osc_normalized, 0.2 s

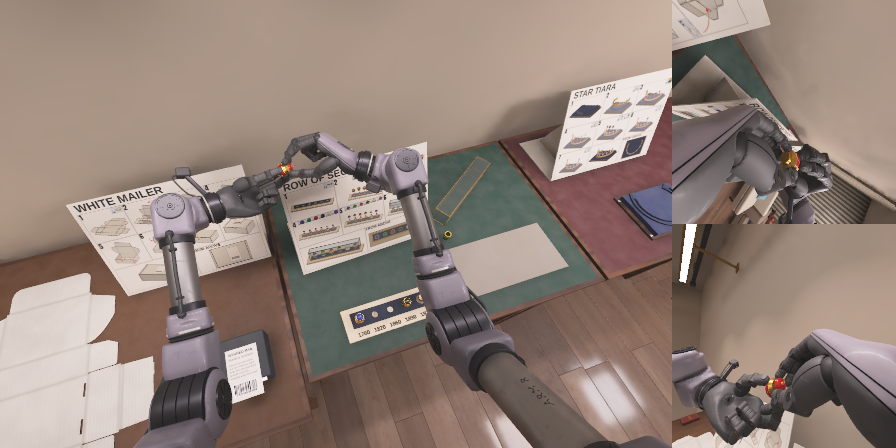R 659 -57 377, 9 92 -38, 71 21 67, 12, tips 14 33 124, 22 61 125, 5 59 124, -12 43 56, -28 40 51. L 658 -29 367, -1 -92 39, -46 35 82, 19, tips 15 -30 124, 22 -66 126, 5 -62 125, -12 -43 56, -28 -40 51. Base. Head -17 60. Camera 223 -20 877, 47 -15 -87, -30 -96 0

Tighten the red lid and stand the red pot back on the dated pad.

[0.000, 0.000, 0.000, 0.000, 0.000, 0.000, 1.00, 0.000, 0.000, 0.000, 0.000, 0.000, 0.000, 0.000, 0.000, 0.000, 0.000, 0.000, 0.000, 0.000, 0.000, 0.000, 0.000, 0.000, 0.000, 0.000, 0.000, 0.000, 0.58, 0.000, 0.033, 0.007, 0.000, -0.030, 0.003, 0.000, -0.014, 0.001, 0.000, 0.000, 0.000, 0.000, 0.000, 0.000, 0.000, 0.000, 0.000, 0.000, 0.000]
